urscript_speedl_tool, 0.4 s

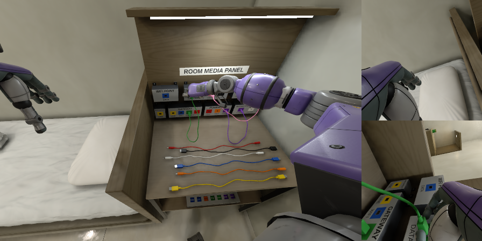R 59 382 552, -15 73 67, -99 -14 -7, 10, tips 18 29 106, 17 66 108, 6 43 73, -10 41 65. L -321 190 217, 0 100 0, 45 0 -89, 96, tips 15 12 123, 21 -106 124, 4 -106 125, -13 -107 122. Base. Head -27 46. Camera 1377, 0 72 70, 100 0 0

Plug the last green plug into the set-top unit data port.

speedl(in_tool([0.035, 0.001, -0.029, 0.00, 0.00, 0.00]), a=5) # right
rq_move(228) # right
set_thumb([0.000, 0.000, 0.000]) # right
set_index([0.000, 0.000, 0.000]) # right
set_middle([0.000, 0.000, 0.002]) # right
set_ring([0.000, 0.000, 0.002]) # right
speedl(in_tool([0.000, 0.000, 0.000, 0.00, 0.00, 0.00]), a=5) # left
rq_move(0) # left
set_thumb([0.000, 0.000, 0.000]) # left
set_index([0.000, 0.000, 0.000]) # left
set_middle([0.000, 0.000, 0.000]) # left
set_ring([0.000, 0.000, 0.000]) # left
set_base([0.000, 0.000, 0.000])
set_head([0.00, 0.00])
